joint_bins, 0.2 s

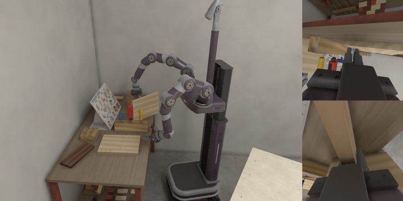R joints 26 59 14 77 4 33 30, 472 -382 885, -3 6 -100, -86 -50 0, 22. L joints 11 64 51 75 -50 -63 171, 456 111 808, 61 -58 -54, 69 73 0, 8. Torso joints 808. Base. Camera 681 1608 1908, -15 -88 -45, -99 17 0

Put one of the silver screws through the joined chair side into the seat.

128 128 128 128 128 128 128 0 122 122 137 135 138 119 114 1 128 128 128 128
